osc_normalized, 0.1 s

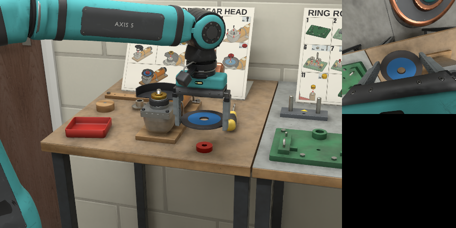R 257 -363 86, -1 1 -100, 26 97 1, 104. Camera -780 -347 532, 92 5 -38, 4 -100 -3

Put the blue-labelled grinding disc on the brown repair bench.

[-0.001, -0.001, -0.094, 0.000, 0.000, 0.000, -0.71]
